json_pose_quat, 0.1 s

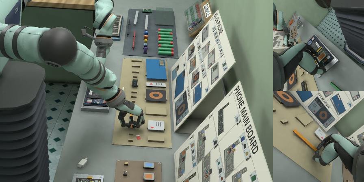R 515 -179 6, 0 1 -100, 100 -2 0, 0, tips 15 30 90, 16 46 91, 5 37 53. L 381 77 40, -1 14 -99, -1 99 14, 14, tips 14 -21 91, 14 -58 92, 5 -36 62. Base. Camera 530 -1356 853, -1 86 -52, 100 4 5
{"right": {"position": [0.515, -0.179, 0.006], "rotation": [0.003, -0.713, -0.702, -0.004], "gripper": 0.000, "thumb": [0.015, 0.030, 0.090], "index": [0.016, 0.046, 0.091], "middle": [0.005, 0.037, 0.053]}, "left": {"position": [0.381, 0.077, 0.040], "rotation": [0.005, 0.004, -0.998, -0.069], "gripper": 0.014, "thumb": [0.014, -0.021, 0.091], "index": [0.014, -0.058, 0.092], "middle": [0.005, -0.036, 0.062]}, "base": [0.000, 0.000, 0.000]}

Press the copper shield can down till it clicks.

{"right": {"position": [0.515, -0.179, 0.005], "thumb": [0.016, 0.035, 0.087], "index": [0.017, 0.041, 0.088]}, "left": {"index": [0.014, -0.057, 0.092], "middle": [0.005, -0.037, 0.062]}}
